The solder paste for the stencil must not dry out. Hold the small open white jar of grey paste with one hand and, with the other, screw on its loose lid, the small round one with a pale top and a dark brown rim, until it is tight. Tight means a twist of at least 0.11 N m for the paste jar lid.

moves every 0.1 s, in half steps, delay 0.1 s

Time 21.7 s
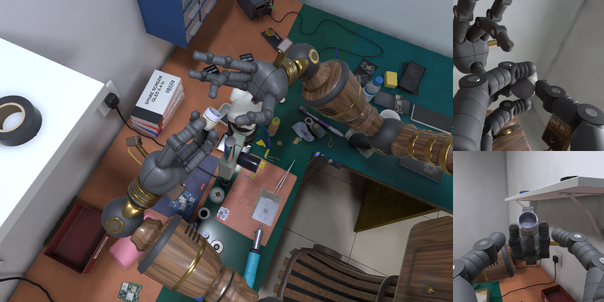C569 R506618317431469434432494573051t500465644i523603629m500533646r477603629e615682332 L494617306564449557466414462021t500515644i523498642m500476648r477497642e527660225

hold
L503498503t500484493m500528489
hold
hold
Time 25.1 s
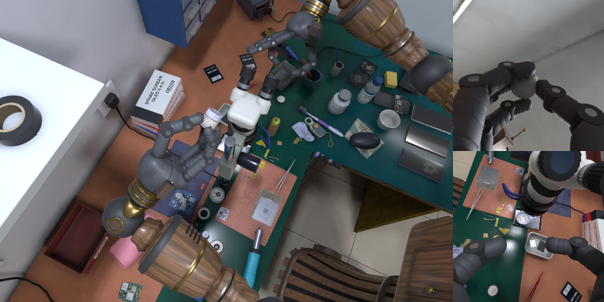C569 R545671374463571441407469520042t500467632i523600631m500527630r477601630e632654360 L495617306564449558427437525021t500515644i523498642m500476648r477498642e528660225

R520582532535486490500t500501498i500502498m500501500 L500498500480516483500
R520582532535486490500t500504501i500501499m500491497r500499501 L501498498482516485500
R517582530535488490500t500499501i500503497m500501501r500501500 L501498498486512486500
R515582528535488490500t500502499i500502498m500497500r500500501 L501500498491508490500
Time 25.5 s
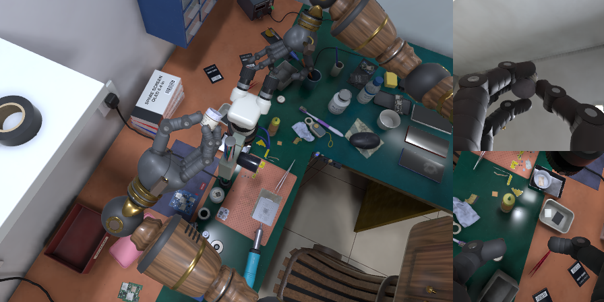C569 R549687381473585455404472505039t500469630i523599633m500525629r477602629e632658358 L494617306564449557424449540021t500515644i523498642m500476648r477498642e527660225

R517582527533486488500t500500499i500504496m500506502r500501500
R518582525533486488500i500503497 L500498500
R516580524533486488500i500503498
R518578522533486488500 Lt500484494i500501500m500530488r500501500
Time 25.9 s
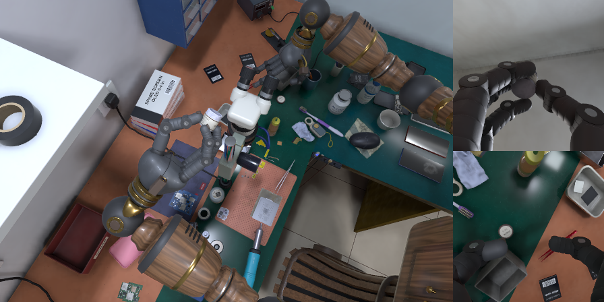C569 R553708388486596478402483487042t500469629i523598633m500529631r477602630e631666352 L494617306564448557423453543021t500515644i523498642m500476648r477498642e527660225

R519576521533486488500i500504496
R519572518530486489500
R513562513520490491500
R508550506512494495500
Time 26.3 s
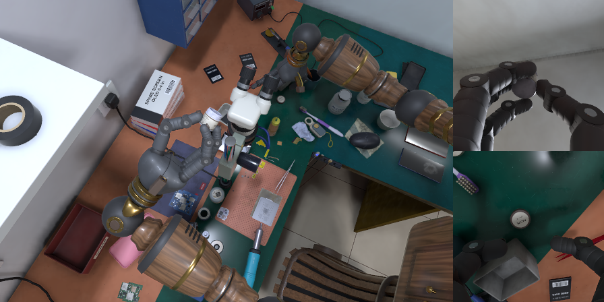C569 R557722393494600496403493475043t500469629i523602630m500530631r477601630e631671347 L494617306564448557423452543021t500516645i523499642m500477648r477499642e527660225

R504528501 Lt500482493i500501500r500501500
R503508500
R500500500
hold
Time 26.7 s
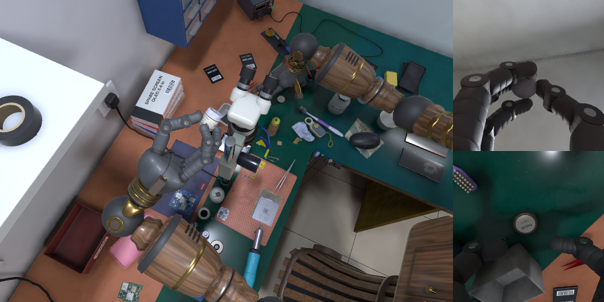C569 R558728393496600499404496473043t500469629i523602629m500530631r477601630e630674345 L494617306564448557423452543021t500516645i523499642m500477648r477499642e527660225

hold
R500504500
R501514498
R501526498
R501534498
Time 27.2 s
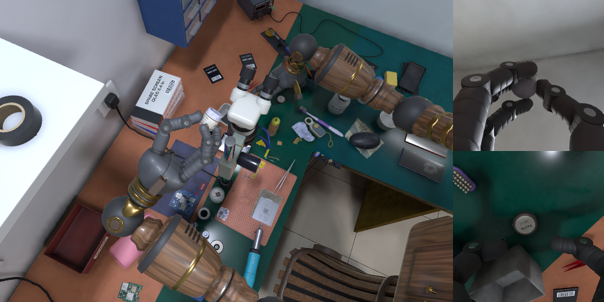C569 R558729393496600499404496473043t500469629i523602629m500530631r477601630e630674344 L494617306564448557423452543021t500516645i523499642m500477648r477500642e528660225

R498532499
R501528498
R501524498
R501522498
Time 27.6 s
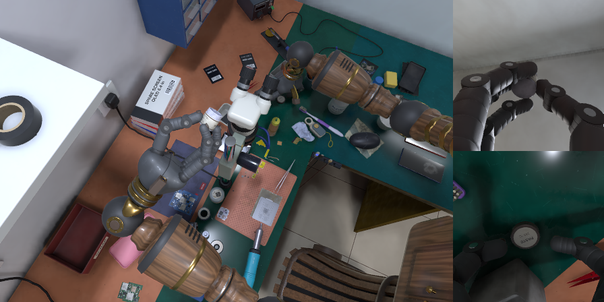C569 R558736393496600499404496473043t500469629i523602629m500530631r477601630e629676342 L494617306564448557423453543021t500516645i523499642m500477648r477500642e528660225

R500516500 Lm500531487
R499510502
R499510502
Rt500499501 L500502503498500499500
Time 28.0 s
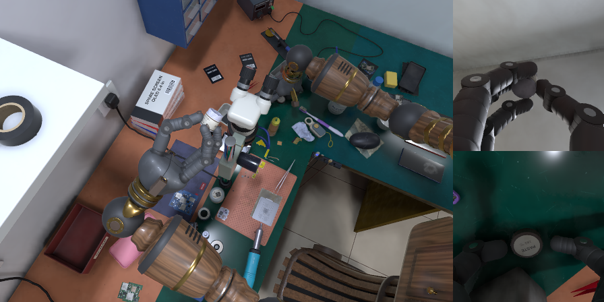C569 R558739393496600499404496474043t500469628i523602629m500530631r477601630e628677341 L495617306564448557423452543021t500516645i523499642m500477648r477500642e528660225

hold
Rt500499502
R500508500t500504502m500496500
R500502497t500511501m500488500
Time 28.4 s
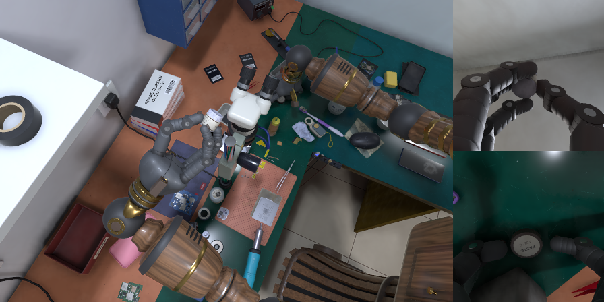C569 R558739393496600500404496474043t500469628i523602629m500529631r477601630e628677341 L495617306564448557423453543021t500516645i523499642m500477648r477500642e528660225

R499498494t500502501i500499501m500497499r500500499 L497500503
R499498494t500503499i500496504m500495498r500497502
Rt500502499i500494505m500497498r500495505
R500500500i500494505r500495504
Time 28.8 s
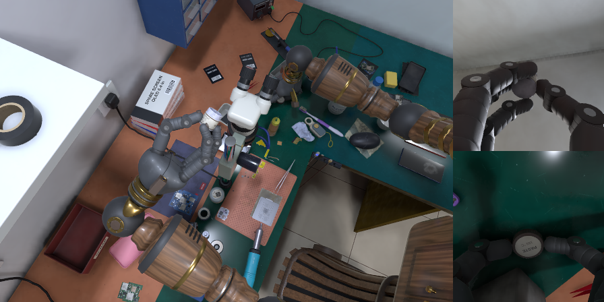C569 R558739392496600499404496474032t500474628i523602630m500523630r477599632e628677341 L494617307564448558423453543021t500516645i523499642m500477648r477500642e528660225

R502502501i500494505r500496503
R502504501t500503500i500494505m500497500r500496503
Ri500493505r500495504
Ri500495504m500496499
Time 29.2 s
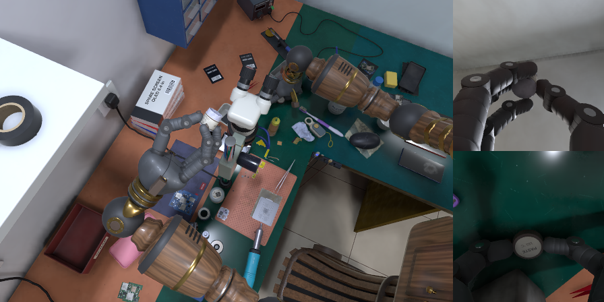C569 R558739392496600499404496473029t500476628i523595636m500522630r477595636e629677341 L494617306564448557423453543021t500516645i523499642m500477648r477500642e528660225

Rt500503500i500497502r500497502
Ri500496503m500495498r500497502
Ri500497502
R503504500
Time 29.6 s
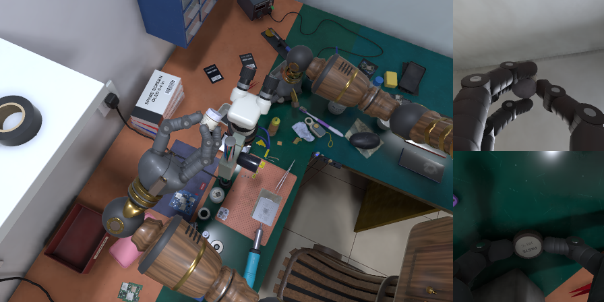C569 R557739392495600499404495473028t500476628i523594637m500522630r477593637e629677341 L494617306564448557423453543021t500516645i523499642m500477648r477500642e528660225

hold
hold
R503506500501502493500
R503506500502502488500 L502498501
